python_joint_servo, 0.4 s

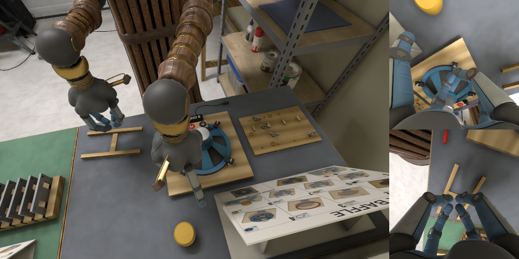R joints 9 -19 4 121 1 -101 28, 382 -313 103, 0 0 -100, 76 -64 0, 17, tips 0 -18 179, 18 0 179, 0 18 178, -18 0 179. L joints -37 29 5 62 -2 -91 128, 629 -140 91, 0 0 -100, 9 -100 0, 0, tips 0 8 179, 121 0 174, 0 -8 180, -121 0 175. Torso joints 623. Base. Camera 860 -173 621, -53 18 -83, 39 92 -4
right.servo_j([0.149, -0.332, 0.062, 2.105, 0.021, -1.769, 0.497])
right.gripper.move(0.017)
right.move_thumb(0.000, -0.018, 0.179)
right.move_index(0.018, 0.000, 0.179)
right.move_middle(0.000, 0.018, 0.178)
right.move_ring(-0.018, 0.000, 0.179)
left.servo_j([-0.654, 0.504, 0.079, 1.088, -0.040, -1.590, 2.242])
left.gripper.move(0.000)
left.move_thumb(0.000, 0.008, 0.179)
left.move_index(0.121, 0.000, 0.174)
left.move_middle(0.000, -0.008, 0.180)
left.move_ring(-0.121, 0.000, 0.175)
torso.move(0.623)
base.move(0.000, 0.000, 0.000)

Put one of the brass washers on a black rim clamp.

right.move_middle(0.000, 0.018, 0.179)
left.servo_j([-0.653, 0.503, 0.080, 1.066, -0.040, -1.567, 2.241])
left.move_thumb(0.000, 0.001, 0.176)
left.move_middle(0.000, 0.001, 0.174)
left.move_ring(-0.122, 0.000, 0.174)
